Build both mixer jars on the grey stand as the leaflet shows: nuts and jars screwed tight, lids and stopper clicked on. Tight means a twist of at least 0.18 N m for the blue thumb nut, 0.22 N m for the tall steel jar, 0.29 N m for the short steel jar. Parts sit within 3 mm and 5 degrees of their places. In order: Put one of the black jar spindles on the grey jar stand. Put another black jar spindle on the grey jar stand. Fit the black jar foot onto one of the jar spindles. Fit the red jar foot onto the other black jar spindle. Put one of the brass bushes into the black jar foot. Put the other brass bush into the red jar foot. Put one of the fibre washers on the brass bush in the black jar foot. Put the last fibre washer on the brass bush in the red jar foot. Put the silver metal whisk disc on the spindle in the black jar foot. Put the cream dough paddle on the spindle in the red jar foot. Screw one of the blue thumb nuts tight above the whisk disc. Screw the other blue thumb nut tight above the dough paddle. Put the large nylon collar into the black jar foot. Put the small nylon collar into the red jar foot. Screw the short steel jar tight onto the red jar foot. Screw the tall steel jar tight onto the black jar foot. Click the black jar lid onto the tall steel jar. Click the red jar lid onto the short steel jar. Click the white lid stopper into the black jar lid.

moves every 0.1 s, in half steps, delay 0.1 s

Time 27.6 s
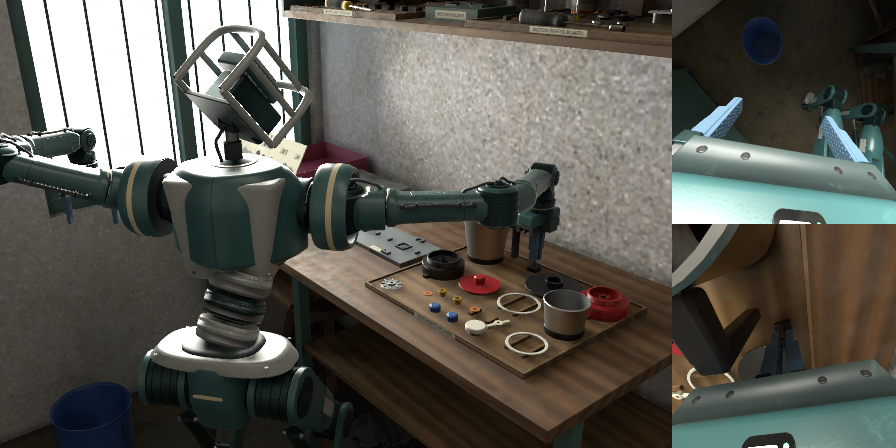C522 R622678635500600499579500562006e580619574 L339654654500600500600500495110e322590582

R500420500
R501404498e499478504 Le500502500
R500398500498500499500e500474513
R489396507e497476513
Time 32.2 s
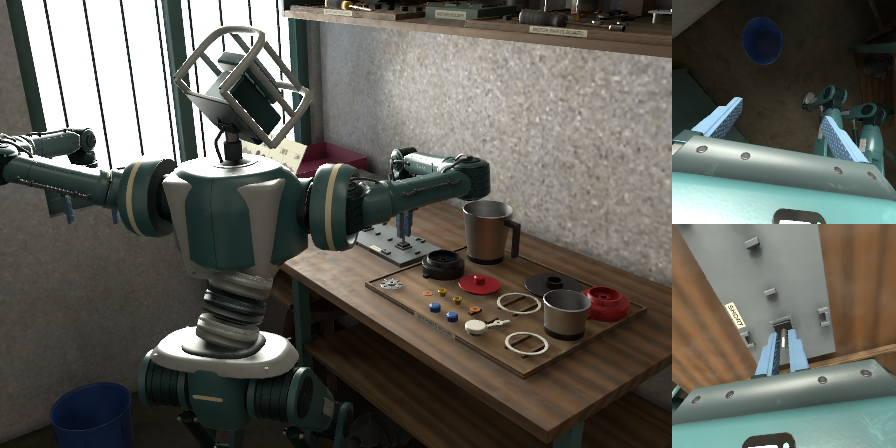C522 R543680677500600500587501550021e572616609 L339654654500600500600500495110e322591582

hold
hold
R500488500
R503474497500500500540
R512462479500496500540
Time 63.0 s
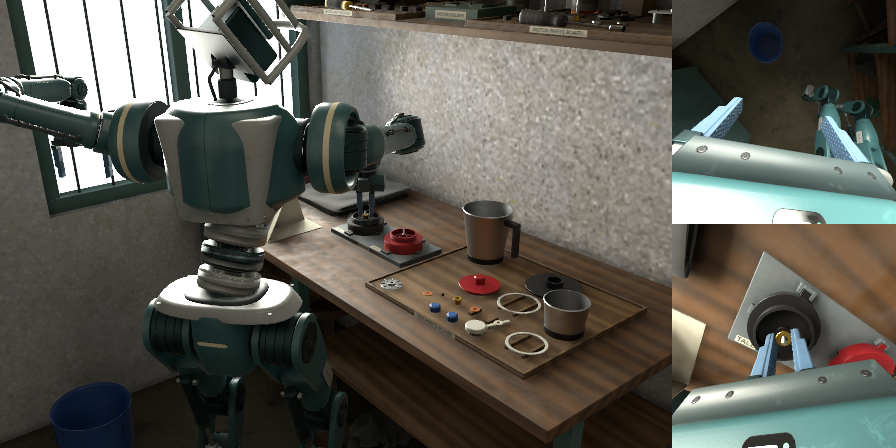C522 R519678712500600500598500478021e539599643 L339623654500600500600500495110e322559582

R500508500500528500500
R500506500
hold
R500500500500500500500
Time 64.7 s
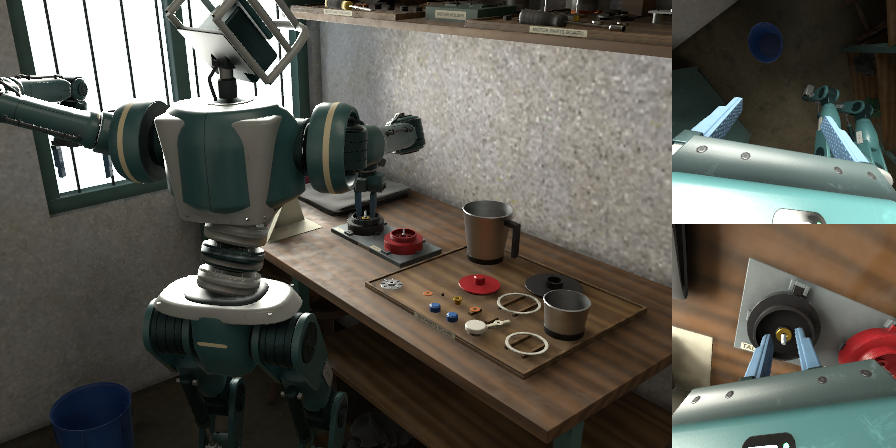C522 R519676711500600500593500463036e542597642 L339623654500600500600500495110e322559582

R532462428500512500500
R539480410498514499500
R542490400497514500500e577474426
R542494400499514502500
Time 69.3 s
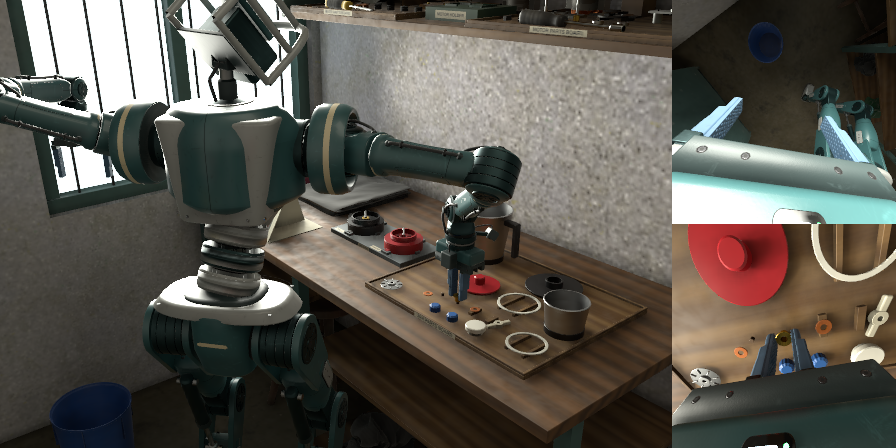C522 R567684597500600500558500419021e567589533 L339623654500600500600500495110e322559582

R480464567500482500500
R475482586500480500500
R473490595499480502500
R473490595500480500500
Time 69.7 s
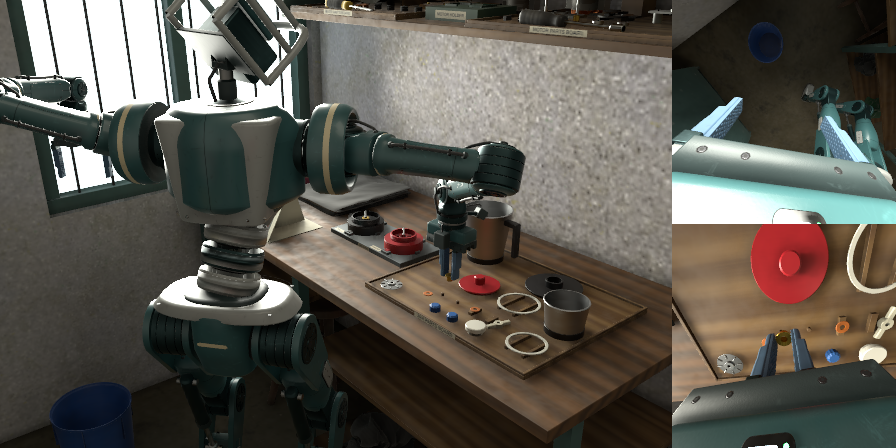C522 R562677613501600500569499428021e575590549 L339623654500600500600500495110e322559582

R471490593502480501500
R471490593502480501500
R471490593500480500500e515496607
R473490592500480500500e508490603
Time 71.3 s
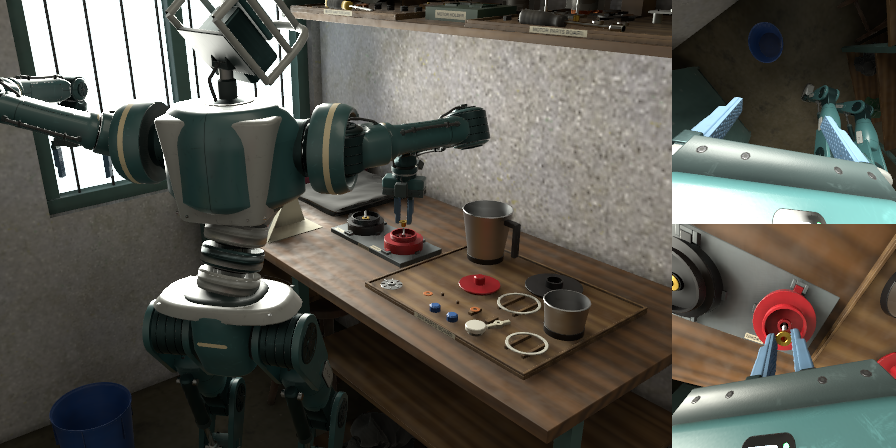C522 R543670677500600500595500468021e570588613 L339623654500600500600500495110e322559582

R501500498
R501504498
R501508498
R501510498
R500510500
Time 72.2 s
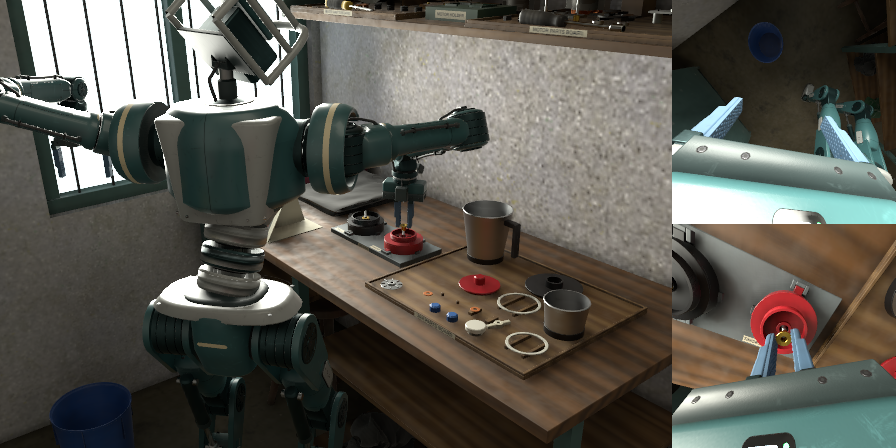C522 R543673677500600500595500468021e570590613 L339623654500600500600500495110e322559582

R500510500500484500500
R500510500500470500500
R500506500500464500500
R500504500500464500500
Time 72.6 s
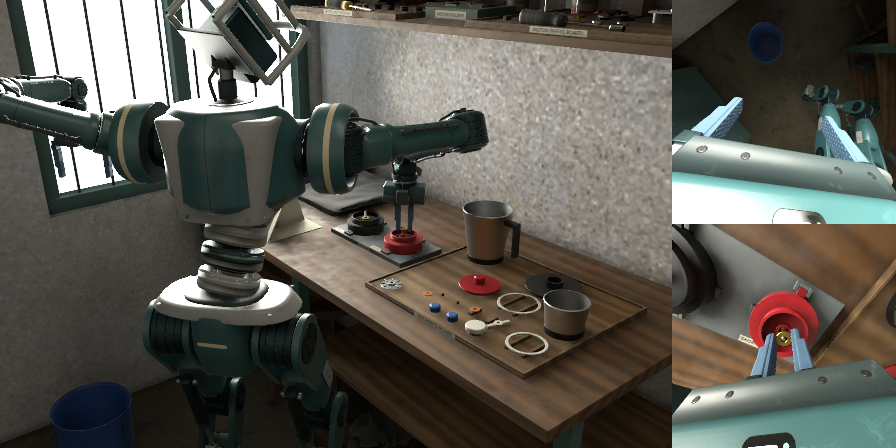C522 R543676677500600500598500482021e570591614 L339623654500600500600500495110e322559582

R500504500500464500500
R500506500500462500500
R500506500500462500500
R500504500500464500500
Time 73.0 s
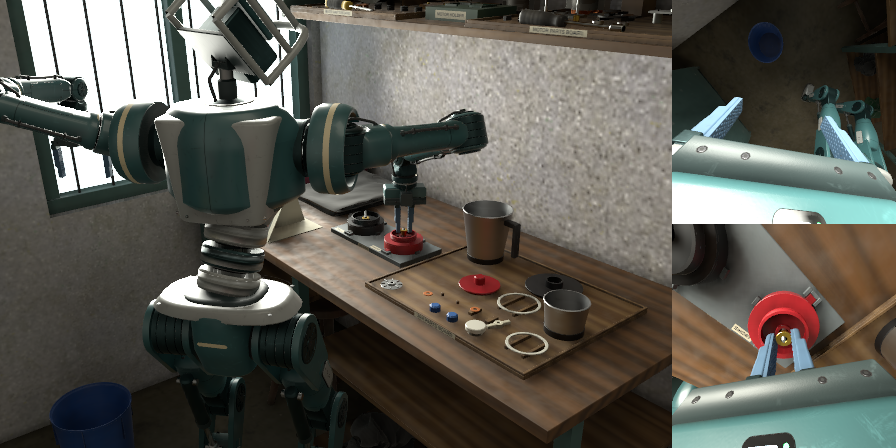C522 R543677677500600500599500510021e570592614 L339623654500600500600500495110e322559582

R500504500500464500500
R500504500500464500500
R500504500502464501500e500496500
R498506499502464501500
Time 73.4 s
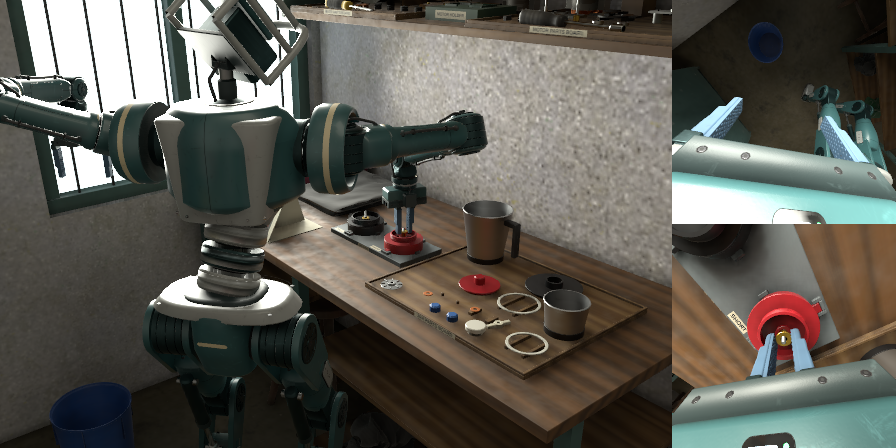C522 R543677677500600500593500537021e570592614 L339623654500600500600500495110e322559582

R498510499500462500500
R500512500500466500500
R502506501500480500500
R500504500
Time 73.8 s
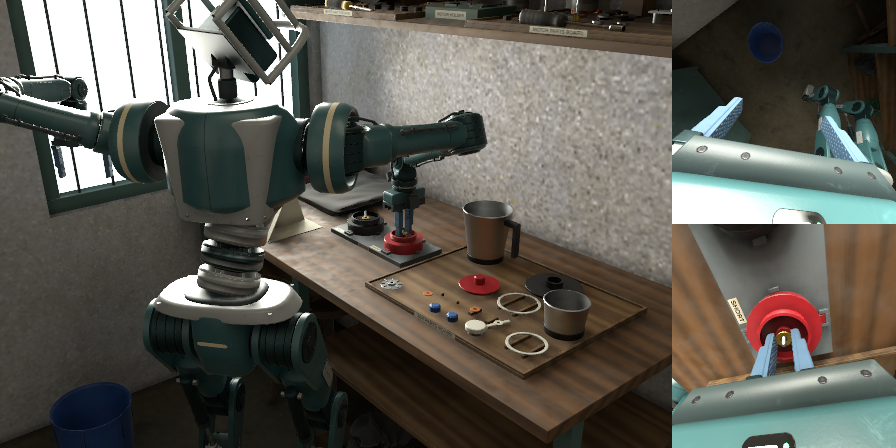C522 R543679677500600500581500559021e569592614 L339623654500600500600500495110e322559582

R500502500500498500500
R500500500
hold
hold
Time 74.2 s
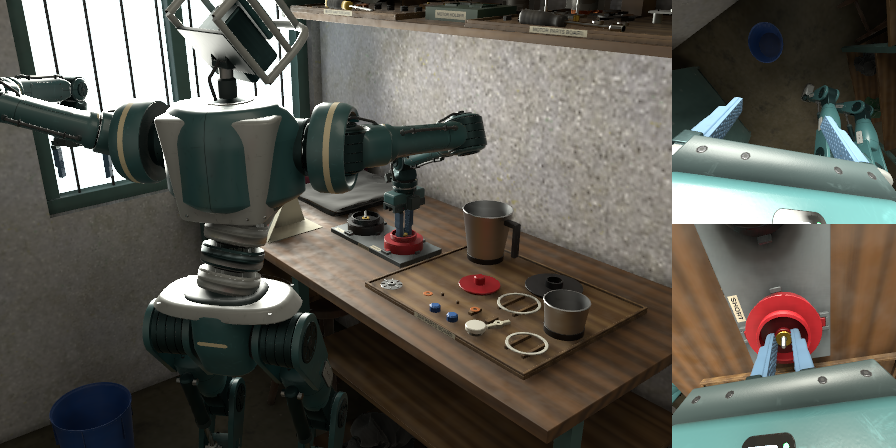C522 R543679677500600500580500561021e569592614 L339623654500600500600500495110e322559582

R500500500500500500510
hold
hold
hold
hold
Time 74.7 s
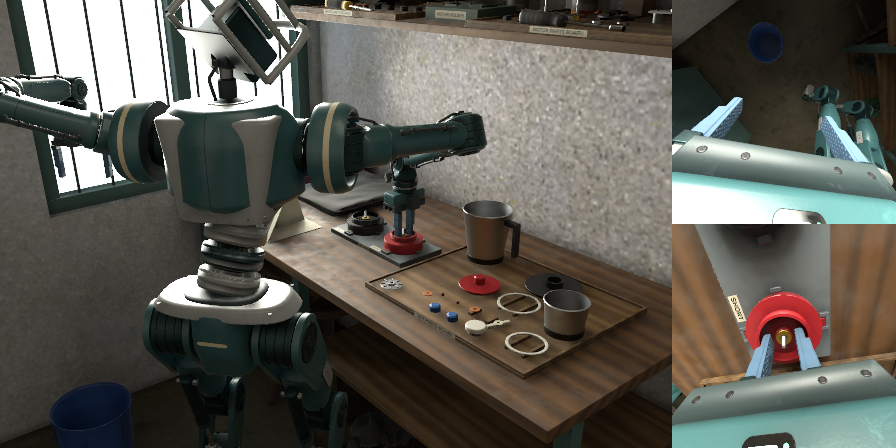C522 R543679677500600500580500561031e569592614 L339623654500600500600500495110e322559582

hold
R500488500
R501474496500500500505
R503468471
R508472441500502500500
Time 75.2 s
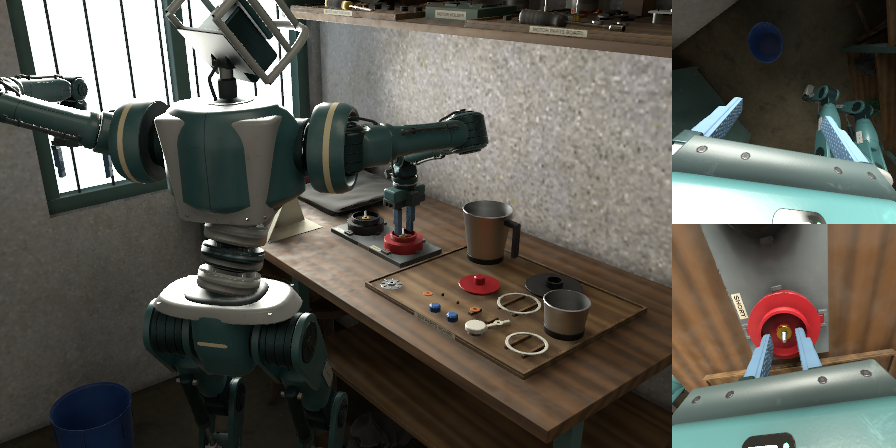C522 R543675674500600500579500561036e571590611 L339623654500600500600500495110e322559582

R511488415
R513504401
R515514395498502499500
R513516394
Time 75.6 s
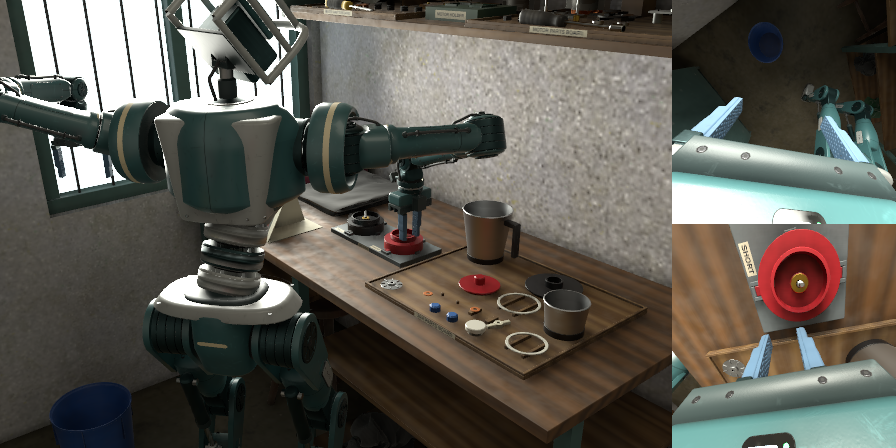C522 R546674654500600500580500559036e578590593 L339623654500600500600500495110e322559582

R513514394
R512512395
R513514394500502500500
R512516395
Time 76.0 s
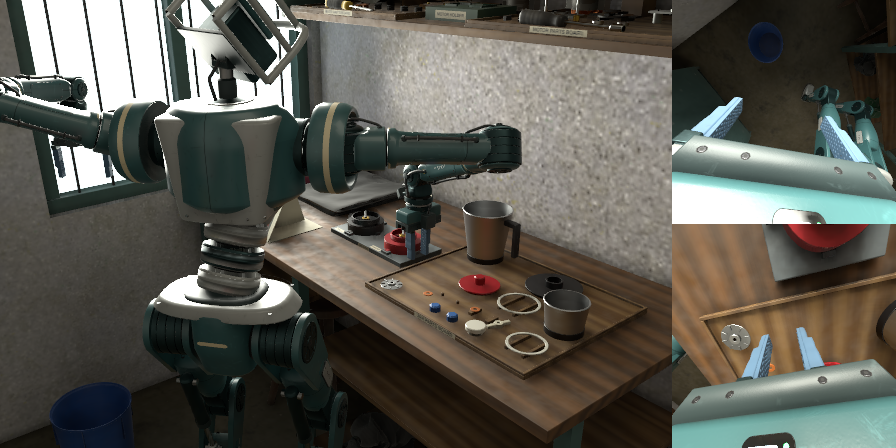C522 R549677631501600500581499559036e579591571 L339623654500600500600500495110e322559582

R514516399
R512520408e477500405
R508530431
R505534460
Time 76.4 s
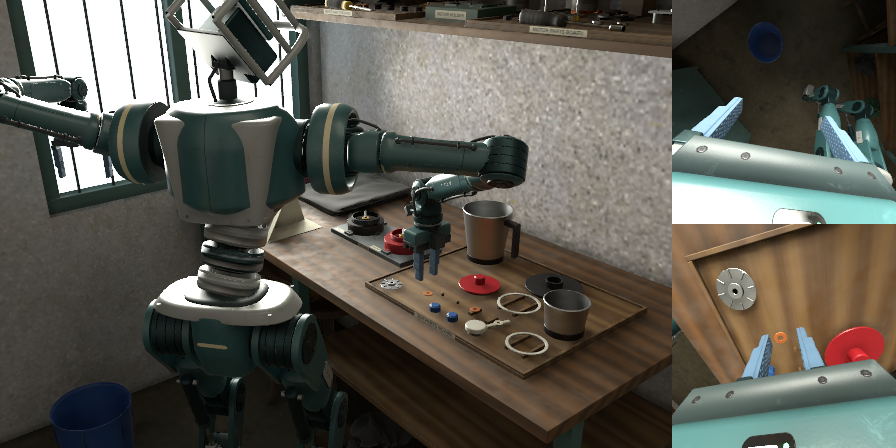C522 R551682612501600500581499559036e575590551 L339623654500600500600500495110e322560581

R501522483
R501508496
R500502500500502500500
R500500500
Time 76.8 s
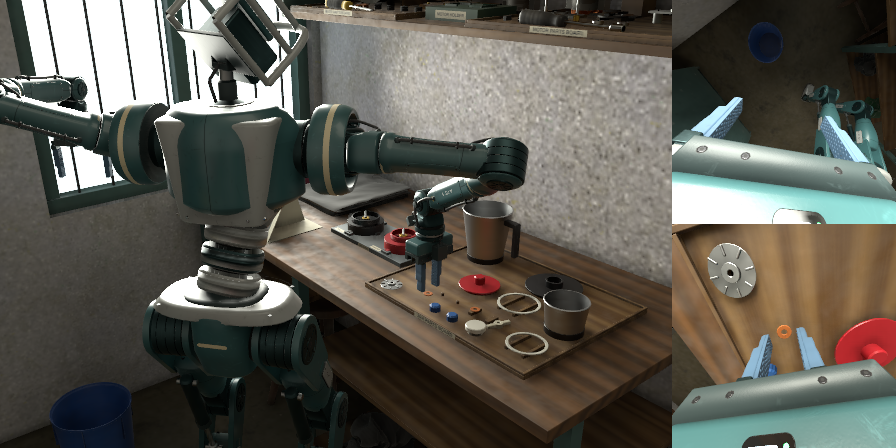C522 R551685610501600500581499558036e575590551 L339623654500600500600500495110e322560581

hold
R500500500
R500510500
R500518500
R502520501
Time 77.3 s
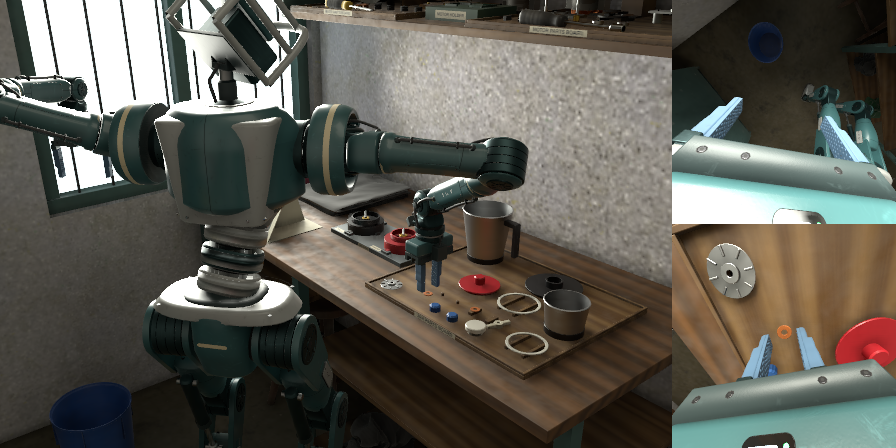C522 R551686610501600500581499558036e576590552 L339623654500600500600500495110e322560581

R502516501
R500510500
hold
R500502500
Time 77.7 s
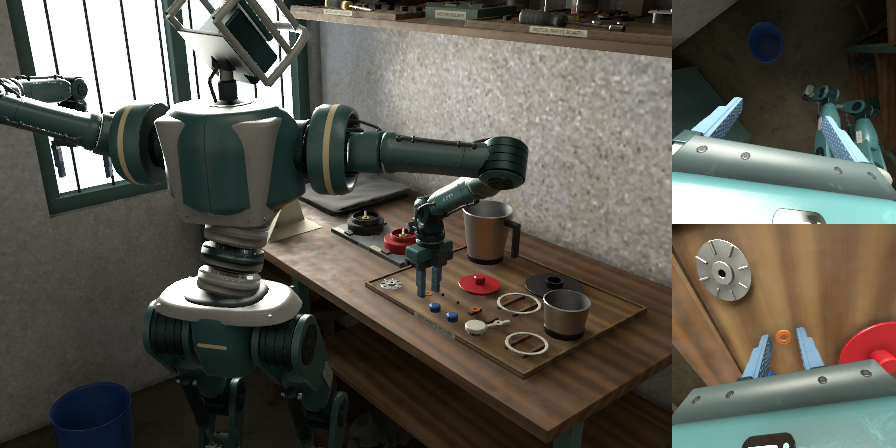C522 R552689610501600500581499558036e576591554 L339623654500600500600500495110e322560581

R500502500500500500497
hold
hold
R500502500500500500497
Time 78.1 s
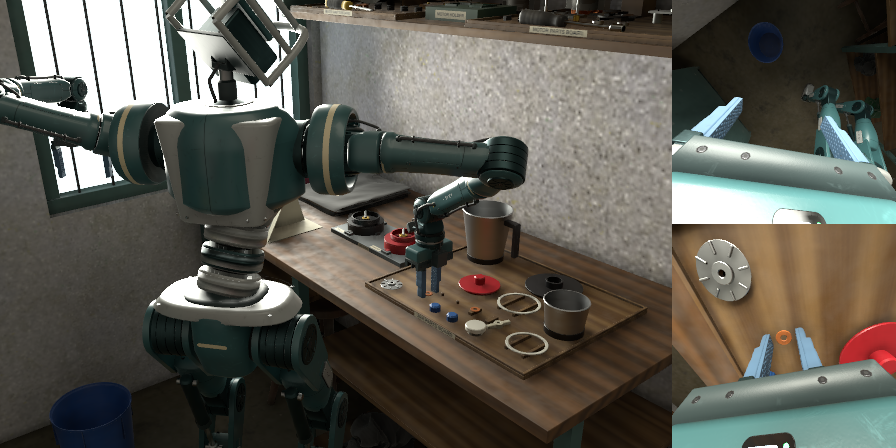C522 R552689610501600500581499558033e576591554 L339623654500600500600500495110e322560581

hold
R500502500500500500497
hold
R500502500500500500497
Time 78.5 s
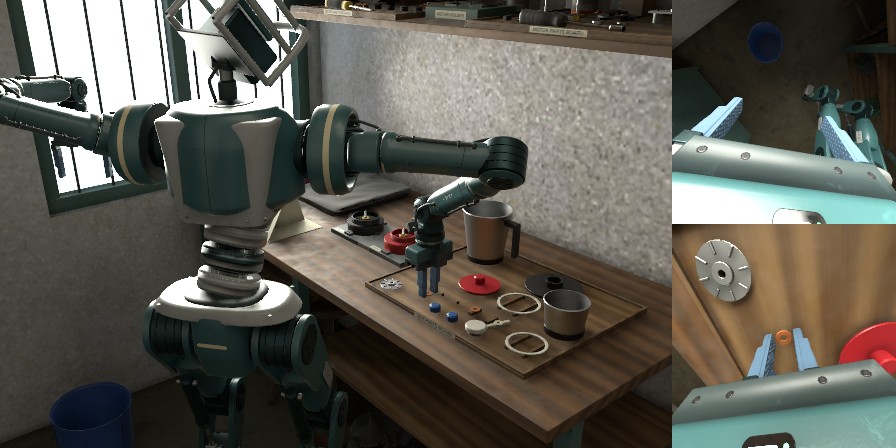C522 R552689610501600500581499558027e576591554 L339623654500600500600500495110e322560581

hold
R500502500500500500497
hold
R500502500500500500497
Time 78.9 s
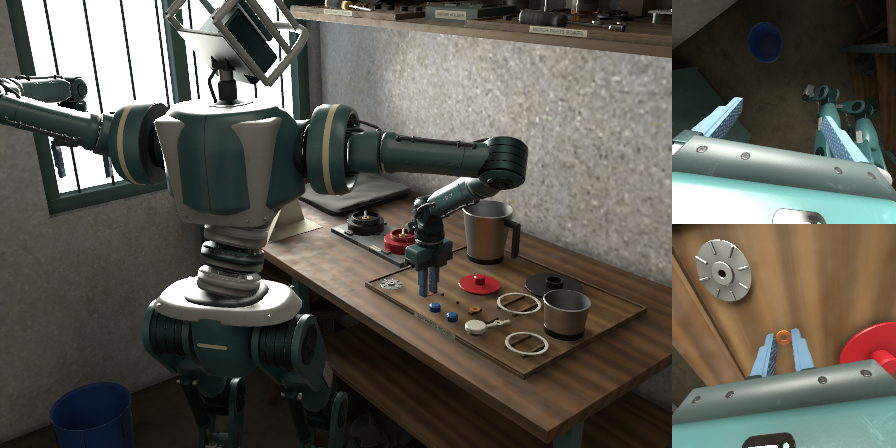C522 R552689610501600500581499558021e576591554 L339623654500600500600500495110e322560581

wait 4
R500490500
R499474504
R494458523
R485450550500498500500
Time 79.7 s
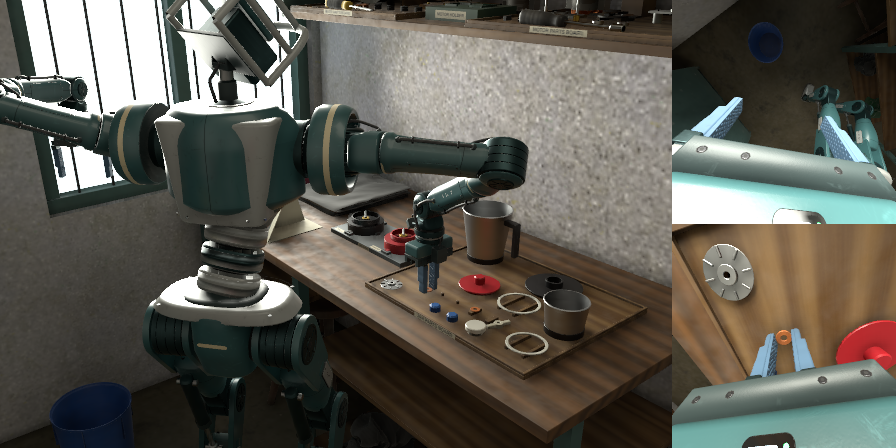C522 R551684612501600500582499558021e576590553 L339623654500600500600500495110e322560581

R475460576
R469474594
R466482602
R466482602500498500500
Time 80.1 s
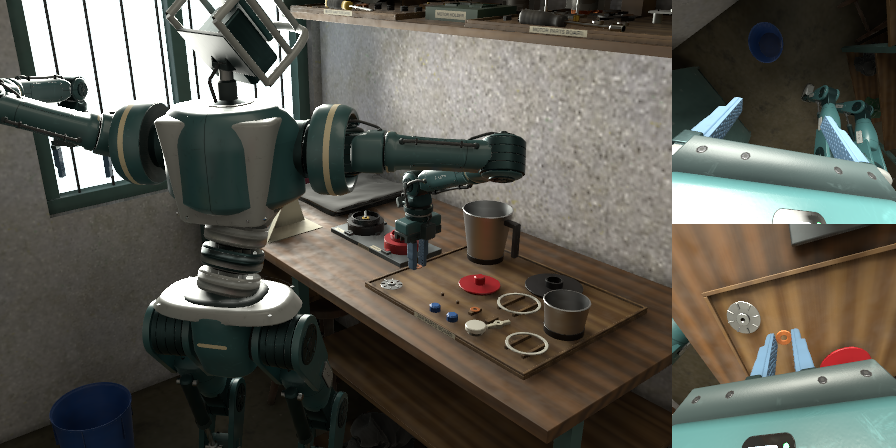C522 R545678631501600500581499559021e579592572 L339623654500600500600500495110e322560581

R465484604500498500497
R466486602500498500500
R467488605e480500605
R467488605e472498602
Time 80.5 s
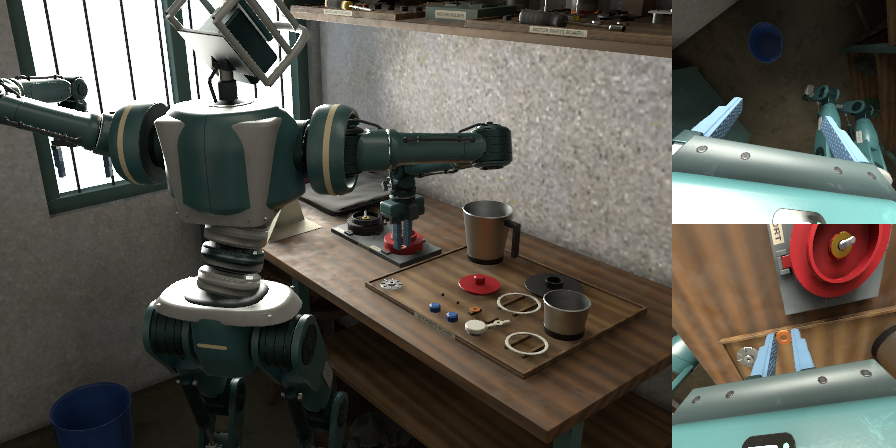C522 R538675650501600499580500560021e578593590 L339623654500600500600500495110e322560581

R465492604e466500597
R465494604500498500500e461504590
R467494605e454506586
R467494605503498500500e445504587
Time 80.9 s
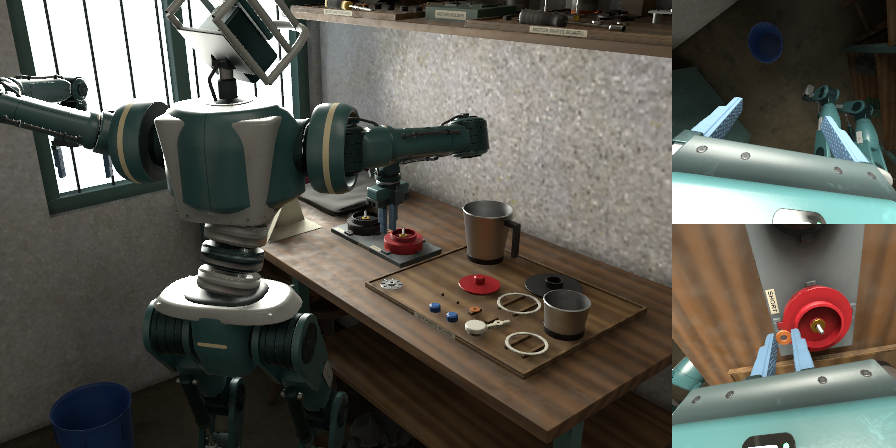C522 R530673676501600499580500560021e568594617 L339623654500600500600500495110e322559582

R465498604
R465500604
R466498602
R469500596500498500500
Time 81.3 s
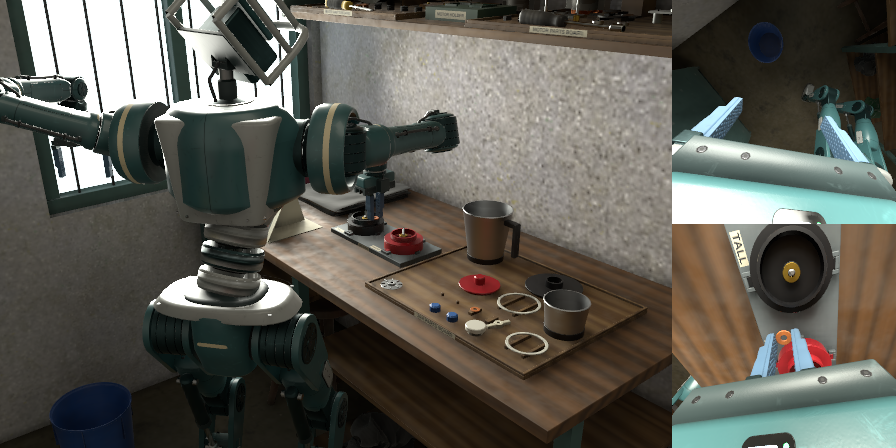C522 R523672699501600500579500561021e553596634 L339623654500600500600500495110e322559582

R476500579
R484500560503498500500
R493500530
R498502509
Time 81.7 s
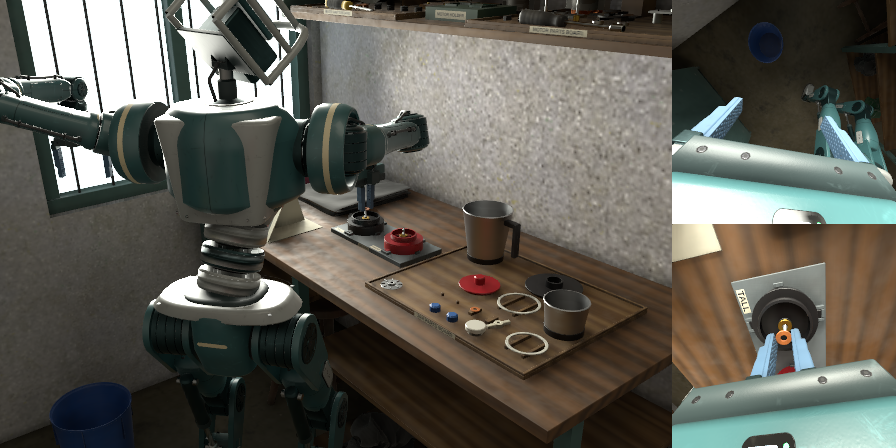C522 R519672712500600500579500562021e541598643 L339623654500600500600500495110e322559582

hold
hold
hold
R502504501
R502508501
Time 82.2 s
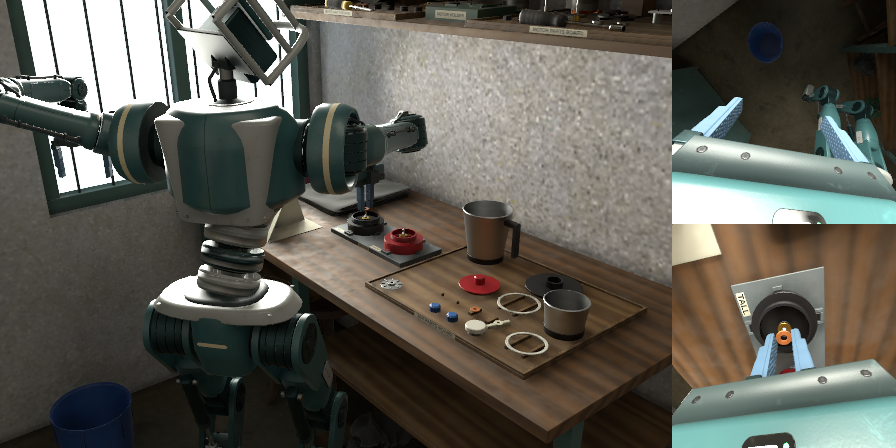C522 R519673712501600500579499562021e541598643 L339623654500600500600500495110e322559582

R500512500
R500510500
R500510500
R500510500
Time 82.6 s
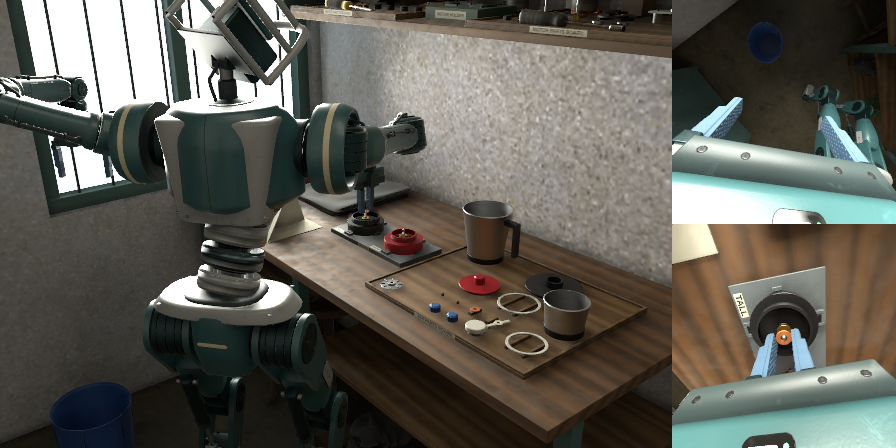C522 R519675712501600500579499562021e540600643 L339623654500600500600500495110e322559582

R500510500
R500510500500502500500
R500510500500516500500
R501510498500530500500
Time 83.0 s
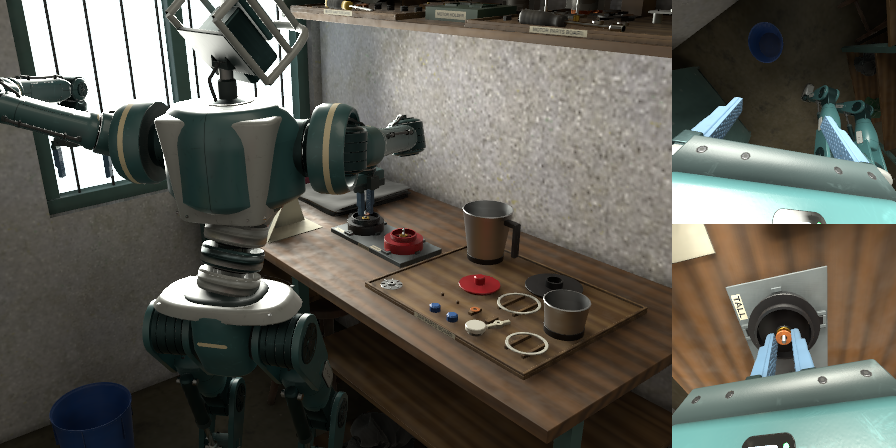C522 R519677712501600500582499558021e539601643 L339623654500600500600500495110e322559582

R501508498500536500500
R500506500500538500500
R502504501500538500500
R500504500500534500500
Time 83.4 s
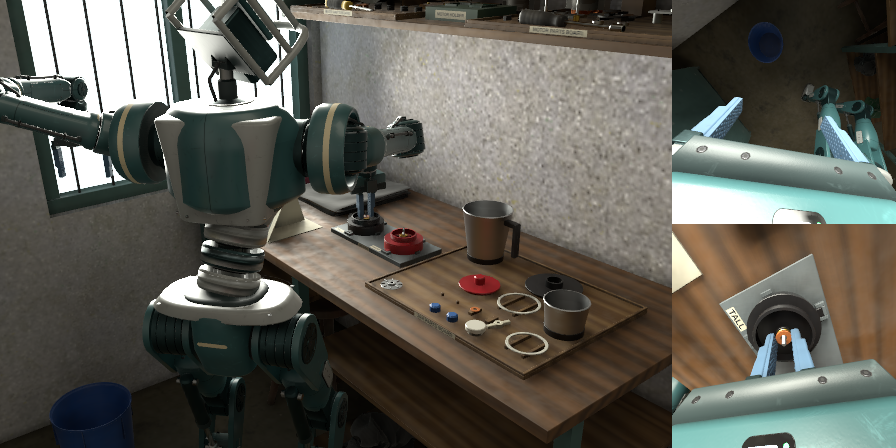C522 R519679712501600500594499533021e539602643 L339623654500600500600500495110e322559582

R500502500500520500500
hold
hold
R500500500500500500509
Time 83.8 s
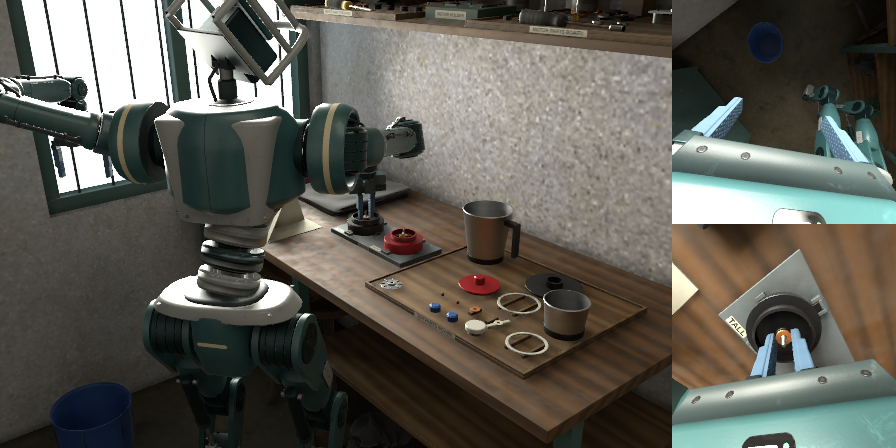C522 R519679712501600500597499525021e539602643 L339623654500600500600500495110e322559582

hold
hold
hold
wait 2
R500486500
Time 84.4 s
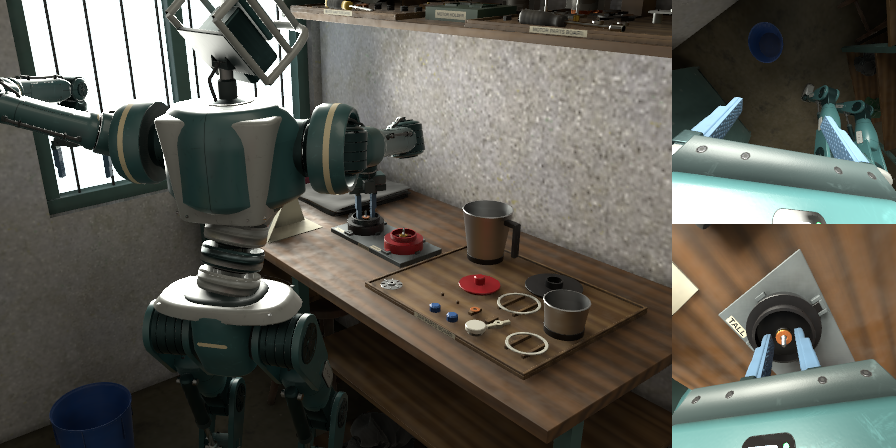C522 R519679712501600500597499525030e539602643 L339623654500600500600500495110e322559582

R503472497500502500506
R511458478500510500500
R520454451498518499500
R533462426498524499500
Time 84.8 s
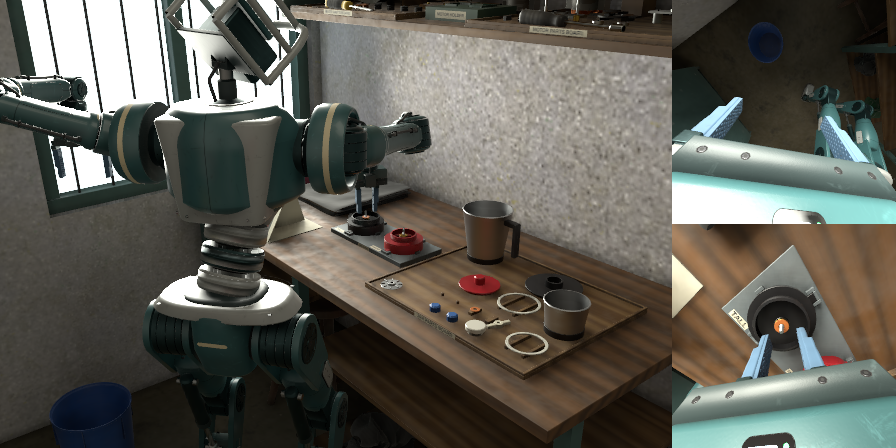C522 R521671707501600500598499518036e547597639 L339623654500600500600500495110e322559582

R543478408500526500500
R545490399499526502500
R545496399499526502500
R545502399497526500500e562486416
